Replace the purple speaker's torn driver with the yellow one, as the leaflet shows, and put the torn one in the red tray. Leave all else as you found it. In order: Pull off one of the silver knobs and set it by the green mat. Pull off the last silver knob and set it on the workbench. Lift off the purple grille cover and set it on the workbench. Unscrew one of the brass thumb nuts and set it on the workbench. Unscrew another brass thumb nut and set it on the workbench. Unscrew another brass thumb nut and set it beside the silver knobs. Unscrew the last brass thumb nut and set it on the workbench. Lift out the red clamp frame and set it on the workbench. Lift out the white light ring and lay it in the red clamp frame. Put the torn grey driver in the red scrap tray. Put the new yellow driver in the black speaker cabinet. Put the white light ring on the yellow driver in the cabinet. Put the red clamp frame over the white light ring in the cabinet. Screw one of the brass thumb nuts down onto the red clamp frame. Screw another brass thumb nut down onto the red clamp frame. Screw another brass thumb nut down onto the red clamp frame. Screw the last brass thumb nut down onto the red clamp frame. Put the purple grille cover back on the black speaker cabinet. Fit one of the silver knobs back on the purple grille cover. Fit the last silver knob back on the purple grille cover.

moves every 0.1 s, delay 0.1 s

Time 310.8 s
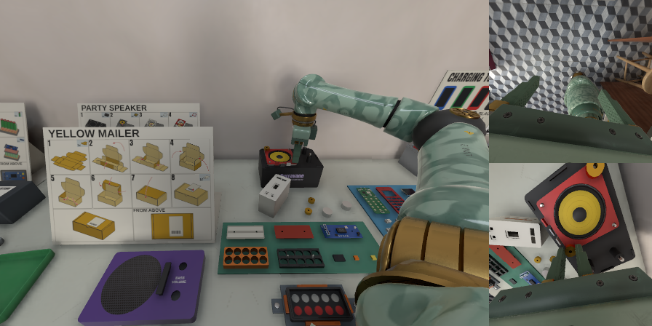C534 R546587380500600500549500587020e597538329 L395581168500600500520500598110e445508118 E456534

R501500500499559500500
R501500500499559501500e500500501
R500499500500559501500
R500499500500559501500
R501499500500559500500
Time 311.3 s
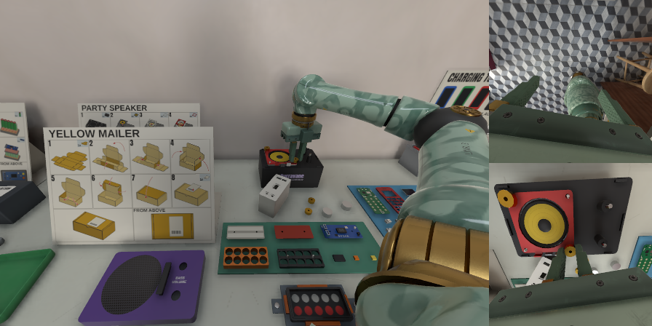C534 R546587380500600500600500498020e597537329 L395581168499600500520500598110e445508118 E456534

R501499500500559500500e500501501
R501499500500559501500
R501499500500560501500
R501499500500556500500
R501499500500535500500
